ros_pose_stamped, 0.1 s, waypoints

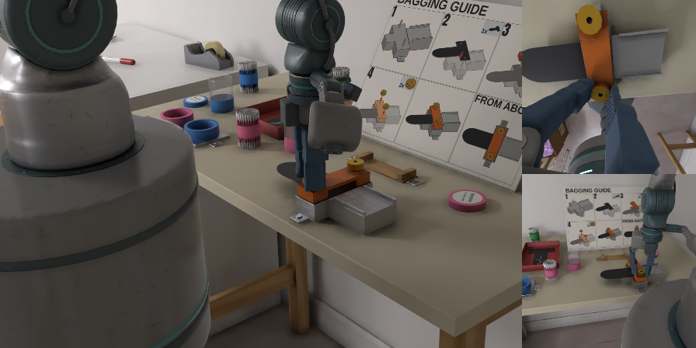R 377 -85 64, 0 0 -100, -52 -85 0, 26. Camera -360 -749 514, 63 67 -40, 71 -70 -6
pose: {position: {x: 0.3773, y: -0.0852, z: 0.0636}, orientation: {x: 0.962, y: -0.272, z: -0.002, w: 0.001}}
gripper: {position: 0.0259}

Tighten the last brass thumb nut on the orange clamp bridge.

pose: {position: {x: 0.3716, y: -0.0768, z: 0.0636}, orientation: {x: 0.784, y: -0.621, z: 0.000, w: -0.002}}
gripper: {position: 0.0151}
